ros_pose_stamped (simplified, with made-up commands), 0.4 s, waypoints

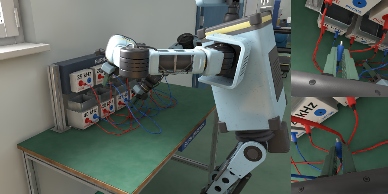R 550 100 67, 51 35 -79, -9 -89 -45, 11. L 560 288 251, 49 -7 -87, 10 -99 13, 11. Base. Camera -229 1217 624, 49 -80 -35, -85 -52 0
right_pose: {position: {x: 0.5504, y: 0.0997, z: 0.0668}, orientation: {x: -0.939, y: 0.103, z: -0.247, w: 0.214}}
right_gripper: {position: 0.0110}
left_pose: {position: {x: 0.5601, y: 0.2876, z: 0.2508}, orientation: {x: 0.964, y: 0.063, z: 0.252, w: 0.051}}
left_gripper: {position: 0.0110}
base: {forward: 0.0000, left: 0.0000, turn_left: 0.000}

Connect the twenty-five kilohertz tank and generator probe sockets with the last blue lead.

right_pose: {position: {x: 0.5735, y: 0.1281, z: 0.0525}, orientation: {x: -0.937, y: 0.060, z: -0.247, w: 0.240}}
right_gripper: {position: 0.0001}
left_pose: {position: {x: 0.5977, y: 0.2771, z: 0.2490}, orientation: {x: 0.964, y: 0.019, z: 0.257, w: 0.067}}
left_gripper: {position: 0.0000}
base: {forward: 0.0001, left: 0.0000, turn_left: 0.000}
